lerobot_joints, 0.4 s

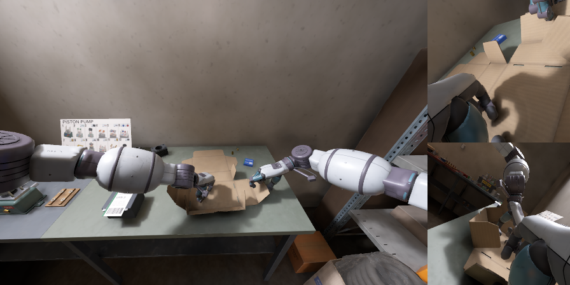R joints 96 56 -91 85 145 -61 -94, 684 -217 52, -4 38 -92, -10 92 38, 26, tips 24 26 133, 25 90 135, 9 54 93. L joints 113 39 -116 110 40 -43 68, 688 38 -1, 0 0 -100, -87 50 0, 16, tips 23 -32 132, 26 -82 132, 9 -54 91. Torso joints 462. Base. Head 0 33. Camera 213 0 622, 84 0 -54, 0 -100 0
{"right_j1.pos": 96.3, "right_j2.pos": 56.0, "right_j3.pos": -91.2, "right_j4.pos": 85.0, "right_j5.pos": 145.0, "right_j6.pos": -60.5, "right_j7.pos": -93.7, "right_grip.pos": 22, "right_thumb_x.pos": 23.9, "right_thumb_y.pos": 25.9, "right_thumb_z.pos": 133.1, "right_index_x.pos": 24.7, "right_index_y.pos": 90.3, "right_index_z.pos": 134.8, "right_middle_x.pos": 8.8, "right_middle_y.pos": 54.4, "right_middle_z.pos": 93.3, "left_j1.pos": 112.9, "left_j2.pos": 38.7, "left_j3.pos": -116.4, "left_j4.pos": 110.0, "left_j5.pos": 40.3, "left_j6.pos": -43.3, "left_j7.pos": 67.6, "left_grip.pos": 13, "left_thumb_x.pos": 23.3, "left_thumb_y.pos": -32.2, "left_thumb_z.pos": 131.5, "left_index_x.pos": 26.2, "left_index_y.pos": -82.1, "left_index_z.pos": 132.5, "left_middle_x.pos": 8.5, "left_middle_y.pos": -54.3, "left_middle_z.pos": 90.5, "t1.pos": 462.2, "forward.pos": 0.0, "left.pos": 0.0, "turn_left.pos": 0.0, "pan.pos": 0.0, "tilt.pos": 33.0}

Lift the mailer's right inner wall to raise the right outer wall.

{"right_j1.pos": 97.9, "right_j2.pos": 55.0, "right_j3.pos": -89.8, "right_j4.pos": 89.5, "right_j5.pos": 140.0, "right_j6.pos": -58.2, "right_j7.pos": -85.8, "right_grip.pos": 22, "right_thumb_x.pos": 23.9, "right_thumb_y.pos": 26.0, "right_thumb_z.pos": 133.1, "right_index_x.pos": 24.3, "right_index_y.pos": 90.3, "right_index_z.pos": 134.7, "right_middle_x.pos": 8.8, "right_middle_y.pos": 54.4, "right_middle_z.pos": 93.3, "left_j1.pos": 112.2, "left_j2.pos": 38.4, "left_j3.pos": -116.6, "left_j4.pos": 109.5, "left_j5.pos": 39.8, "left_j6.pos": -43.2, "left_j7.pos": 67.8, "left_grip.pos": 15, "left_thumb_x.pos": 24.5, "left_thumb_y.pos": -31.1, "left_thumb_z.pos": 132.8, "left_index_x.pos": 25.6, "left_index_y.pos": -84.8, "left_index_z.pos": 134.8, "left_middle_x.pos": 8.5, "left_middle_y.pos": -54.4, "left_middle_z.pos": 90.1, "t1.pos": 463.1, "forward.pos": 0.0, "left.pos": 0.0, "turn_left.pos": 0.0, "pan.pos": -0.1, "tilt.pos": 33.0}
